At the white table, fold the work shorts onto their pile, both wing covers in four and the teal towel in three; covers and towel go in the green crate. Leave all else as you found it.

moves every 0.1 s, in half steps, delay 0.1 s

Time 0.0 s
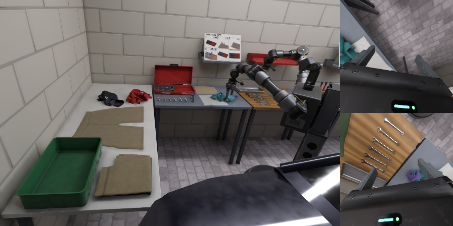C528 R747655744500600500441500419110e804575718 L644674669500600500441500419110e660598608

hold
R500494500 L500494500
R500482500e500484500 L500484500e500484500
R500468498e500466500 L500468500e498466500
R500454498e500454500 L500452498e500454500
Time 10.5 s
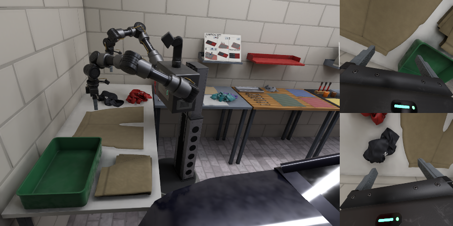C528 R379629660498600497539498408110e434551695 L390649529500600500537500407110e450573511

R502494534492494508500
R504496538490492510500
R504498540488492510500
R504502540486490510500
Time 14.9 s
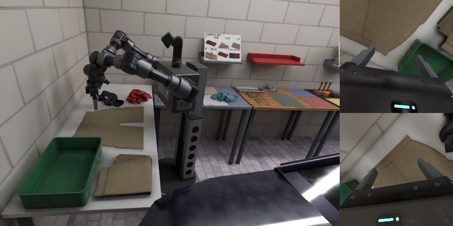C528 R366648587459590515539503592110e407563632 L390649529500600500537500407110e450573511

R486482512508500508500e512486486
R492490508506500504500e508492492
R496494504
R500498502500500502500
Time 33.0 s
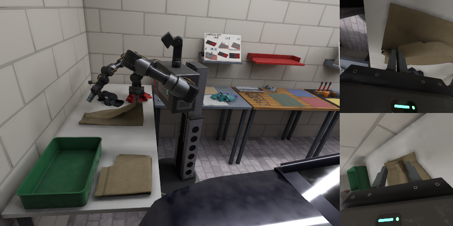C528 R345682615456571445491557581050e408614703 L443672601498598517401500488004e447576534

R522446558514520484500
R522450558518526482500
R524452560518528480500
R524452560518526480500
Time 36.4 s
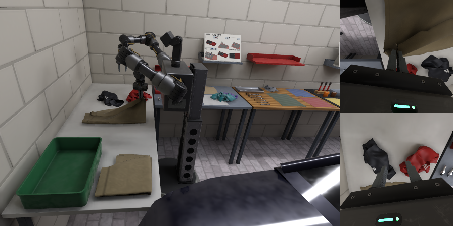C528 R394645711491599515586500551050e454570726 L449672624502599517401500515004e433576558

hold
hold
hold
R500500500
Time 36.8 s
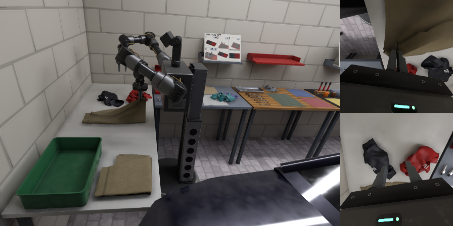C528 R393645710491599515586500551050e454570725 L448673623502598517401500515004e433576557

hold
hold
hold
hold
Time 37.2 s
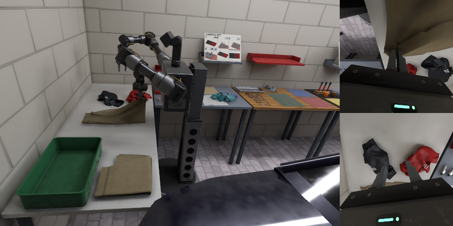C528 R393645710491599515586500551050e453570725 L448673623502599517401500515004e433576557

hold
hold
L500500496 B500500498
R502500502 B500500496
R506500504 L500498496500498500500 B500500494
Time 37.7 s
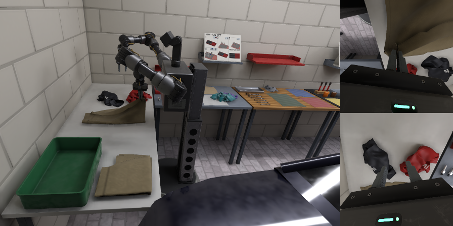C528 R393645710491599515586500551050e454570725 L448673623502598517401500516004e433576557

R508500506500502500500 L498498498 B500500493
R508498508 L498500496500498500500 B500500491
R506498508500502500500 L498500494500498500500 B500500490
R506500506e508496502 L498500490500498500500 B500500489
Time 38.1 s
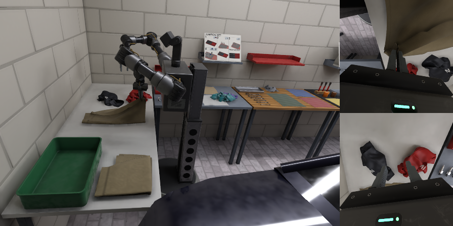C528 R398645715492599515588500548050e457571728 L449673624502599517401500516004e432576559

R506500504500502500500e508494500 L496498490500496500500 B500500487
R506498504 L496498488500496500500 B500500486
R508498506 L496498488500496500500 B500500485
R508500506500502500500 L494500486500494500500 B500500483
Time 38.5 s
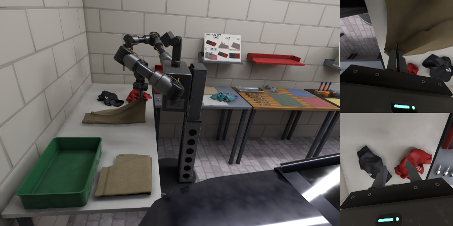C528 R403645721493599515590500544050e464570731 L449672625503599517402500517004e430576560

R506500506 L494500484500494500500 B500500482
R506500504 L494500484500494500500 B500500481
R506498502 L494500482500494500500 B500500480
R506498502 L494500480500494500500 B500500479
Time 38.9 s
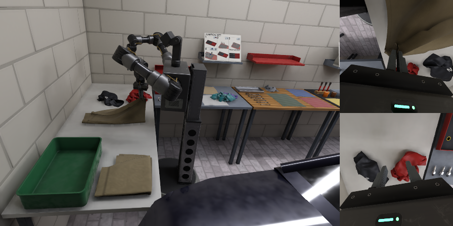C528 R412645728494599516592500538050e472571735 L449673626503599517402500518004e427576562

R504500504500502500500e504494500 L492498478500492500500 B500500479
R504500502 L490498478500492500500 B500500478
R504500502 L490500478500492500500 B500500477
R506500502 L492500478500492500500 B500500476
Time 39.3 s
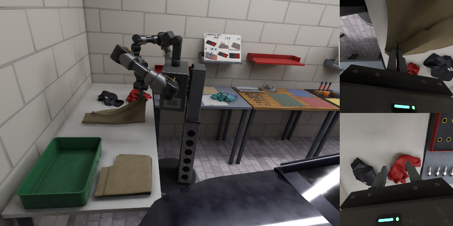C528 R422645736495599516595500531050e482570738 L449672626503599517402500519004e424576565

R504498502 L492498476500492500500 B500500475
R504498502 L490498476500490500500 B500500475
L490500474500490500500 B500500475
L488500474500490500500 B500500475
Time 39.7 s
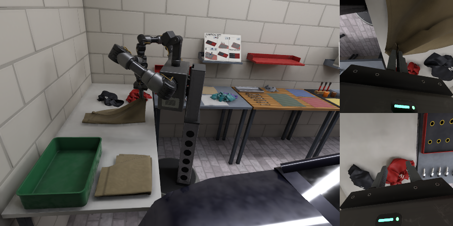C528 R433645744496599516597500524050e494570741 L450673627503599517402500519004e420576567

R500500500 L488498474500492500500 B500500475
R502500500500502500500 L490498474500492500500e494492476 B500500475
R502500500 L490500474500490500500e494492476 B500500475
L490500474500490500500e492494476 B500500475
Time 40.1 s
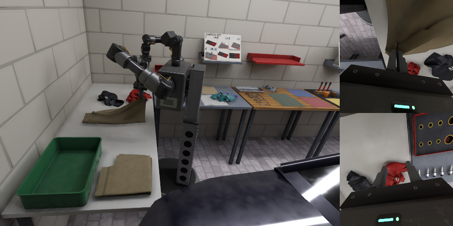C528 R445645750497599517599500516050e505571743 L450672627503599517402500520004e416575570

L490500474500490500500 B500500475
L488500472500490500500 B500500475
R498500500 L488500474500490500500 B500500476
R498500498 L490498474500492500500 B500500477
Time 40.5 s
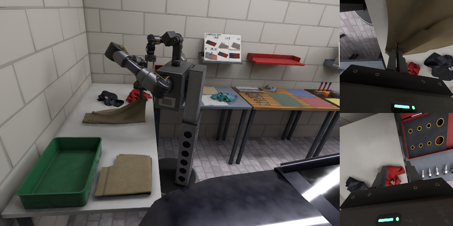C528 R456645756499599517600500509050e516571744 L450673627503599517402500519004e413574574

R496500498500498500500 L490498474500492500500 B500500478
R496498498 L490500476500490500500 B500500478
R496498498 L490500476500490500500 B500500479
L490500478500492500500 B500500480
